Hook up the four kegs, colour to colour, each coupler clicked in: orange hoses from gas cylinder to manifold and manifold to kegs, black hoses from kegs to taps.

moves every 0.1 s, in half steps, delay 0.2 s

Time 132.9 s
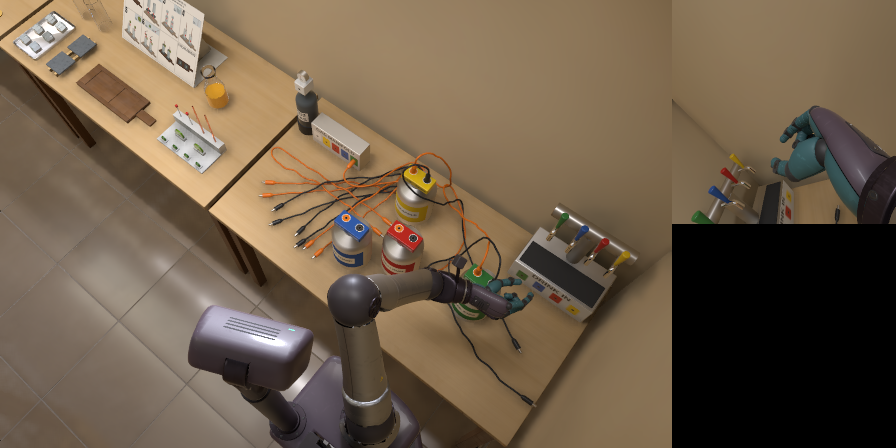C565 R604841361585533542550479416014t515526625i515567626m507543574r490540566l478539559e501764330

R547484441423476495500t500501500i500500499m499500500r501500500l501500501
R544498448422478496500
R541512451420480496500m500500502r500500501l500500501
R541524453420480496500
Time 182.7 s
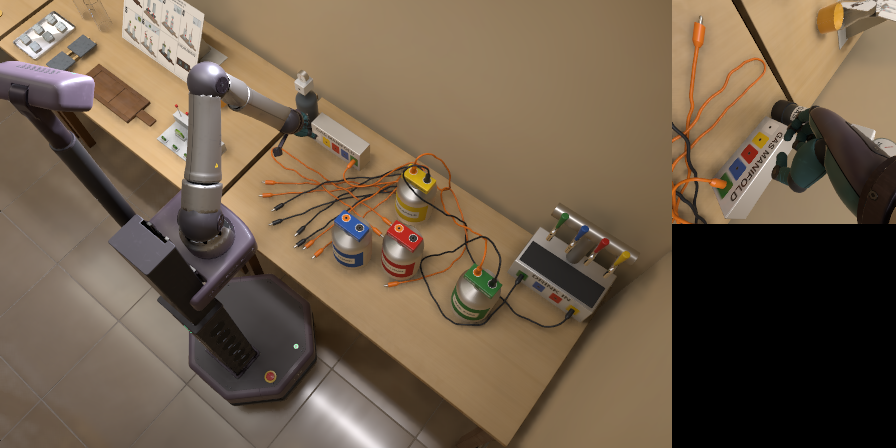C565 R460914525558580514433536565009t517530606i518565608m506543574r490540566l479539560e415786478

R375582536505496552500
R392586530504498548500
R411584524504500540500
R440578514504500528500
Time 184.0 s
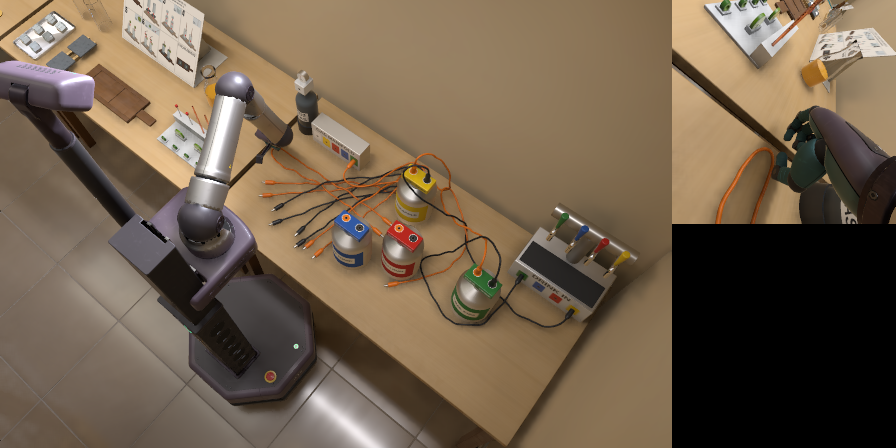C565 R427943535515597519423500564009t517530606i518565608m506543574r490540566l479539560e423809490

R501532494
R501536496
R501534496
R502530498
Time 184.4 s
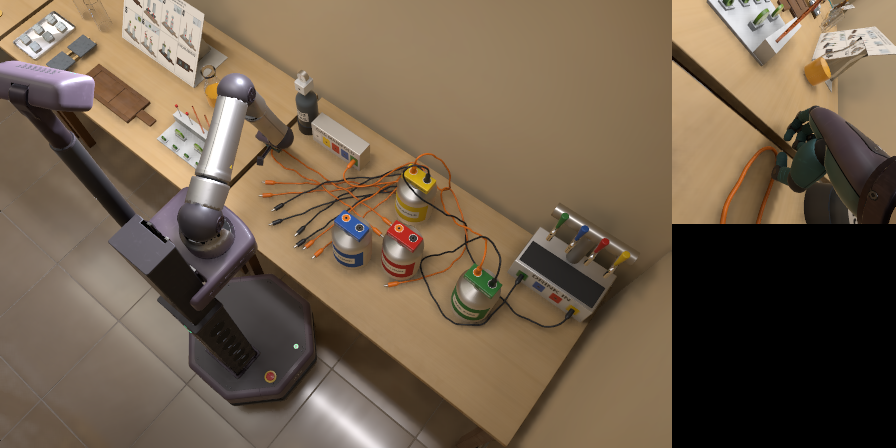C565 R427947535515597519423500564009t517530606i518565608m506543574r490540566l479539560e424813491

R502522498
R502514498
hold
hold
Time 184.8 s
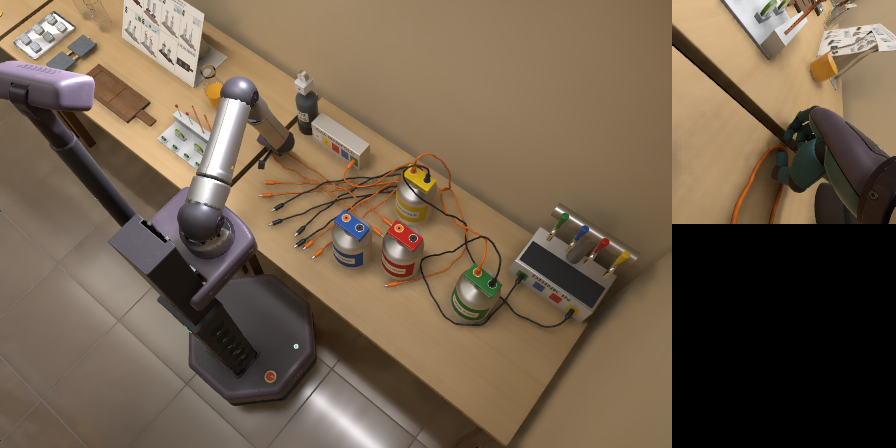C565 R427952535515597518423500564009t517530606i518565608m506543574r490540566l479539560e425817492

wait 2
R499500496
R497502496
R497506496
R498506498
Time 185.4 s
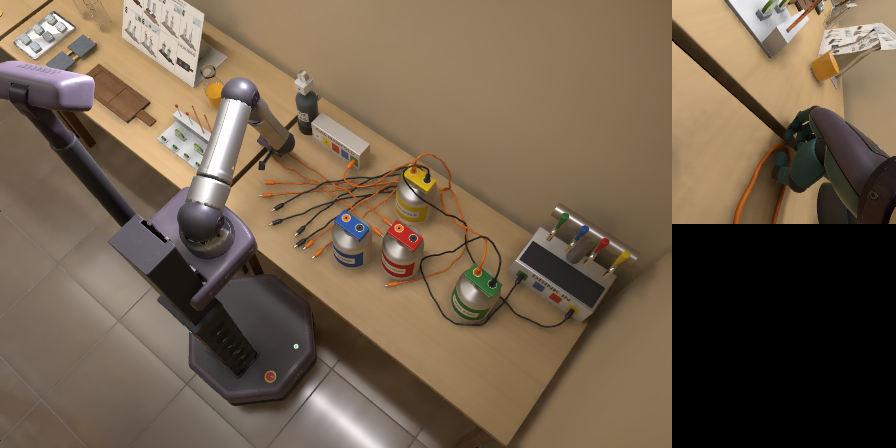C565 R427953535515597519423500564009t517530606i518565608m506543574r490540566l479539560e425818492

R500508498
R500506498
R502508498
R502498498
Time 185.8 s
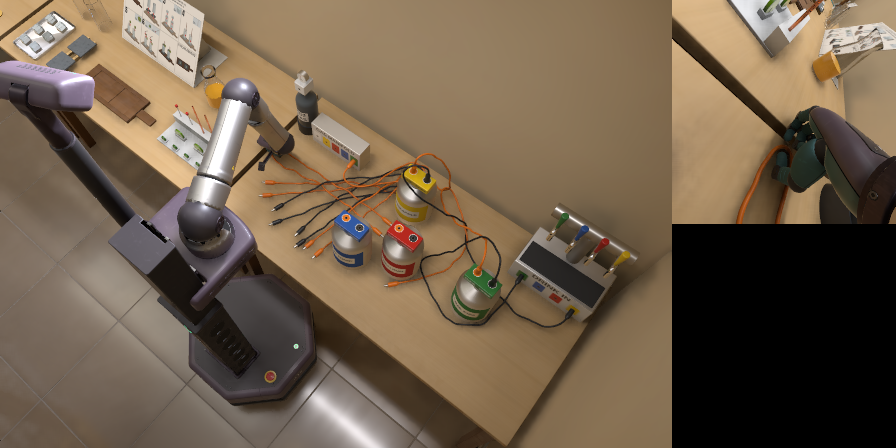C565 R427954535515597519423500564009t517530606i518564607m506543574r490540566l479539560e425819493

Ri499501501
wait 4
Rt500505500i500496501
hold
Ri501495500
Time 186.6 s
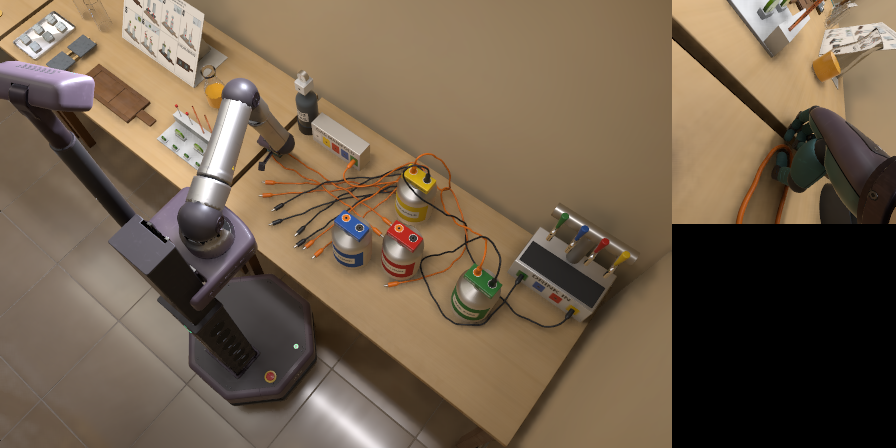C565 R427954535515597519423500564009t517530606i518564607m506543574r490540566l479539560e425819493

Rt500502500i501495500
Ri501495500
Rt500501500i500495500
Rt500496500i500495500
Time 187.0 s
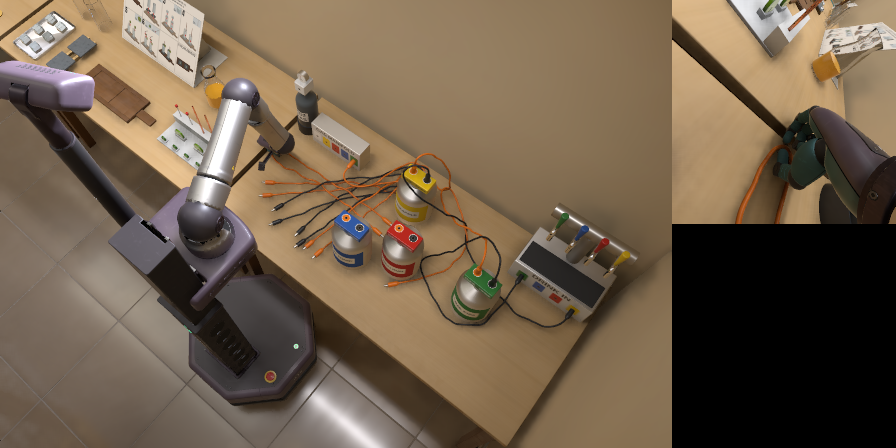C565 R427954535515597519423500564001t517535606i519559608m506543574r490540566l479539560e425819493

Ri500495500
Ri501495500
R501500496i501495499
Ri501495499
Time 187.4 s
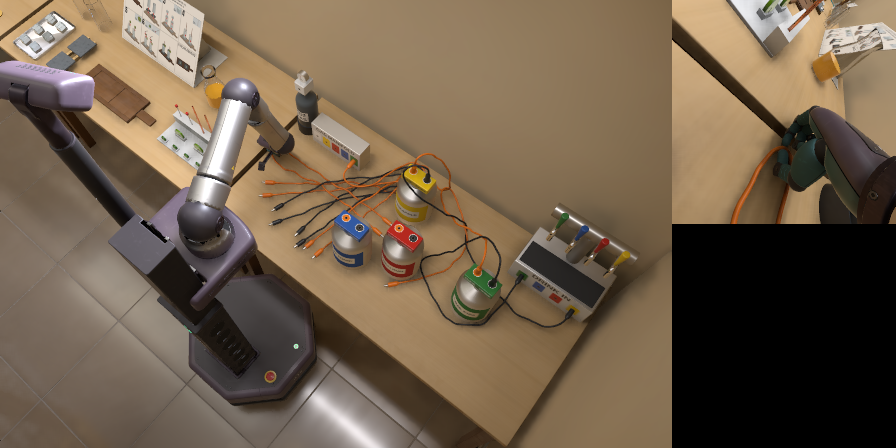C565 R427954535515597519423500564001t517533606i519555608m506543574r490540566l479539560e425819493

Ri500495499
Rt500502499i500499499
Rt501508497i501495496m500500498r500500499l500500498
Rt501515493i502489492m500500497r500500497
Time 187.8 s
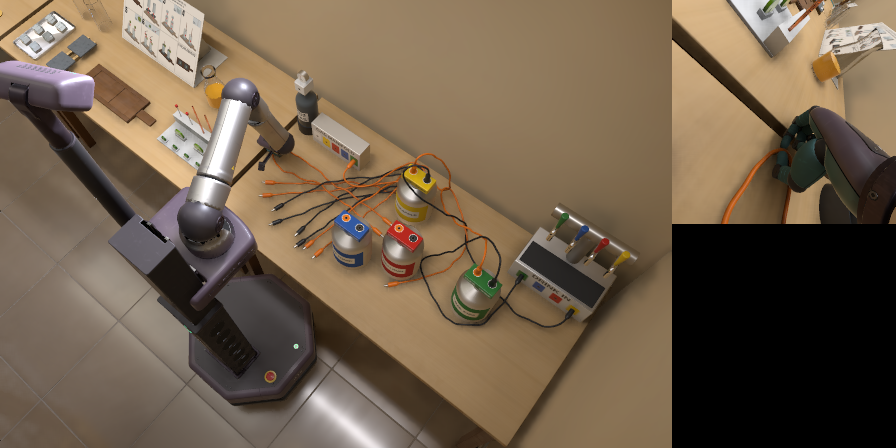C565 R427954535515597519423500564001t517531607i519550608m506543574r490540566l479539560e425819493

Rt502518491i504485489m500500497l501500497
Rm500500497r500500497l501501497
Rt501517491i503484489m500500497r500500497
Rm500500497r500500497l501500498
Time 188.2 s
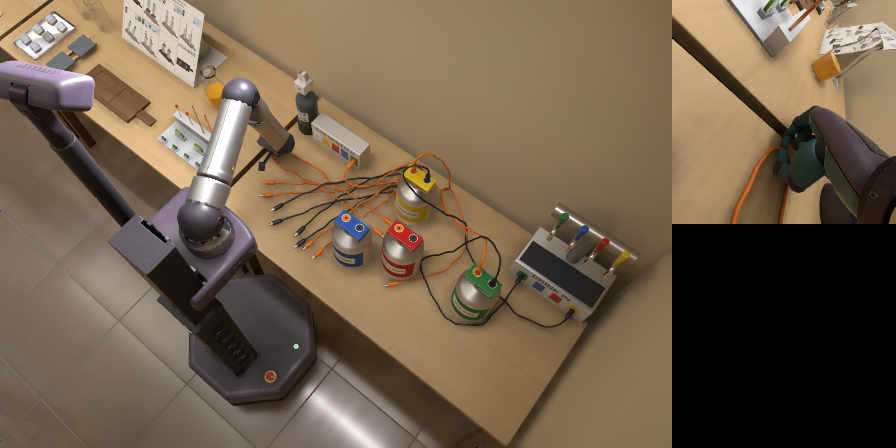C565 R427954535515597519423500564000t518535606i520550607m506543572r490540564l479539558e425819493

Rt502517490i504484488m500500497r500500497l500500498
Rt502518489i504484487m500500497r500500497l500500498
Rm500500497l500500498
R500498498m500500497r500501498l500501498
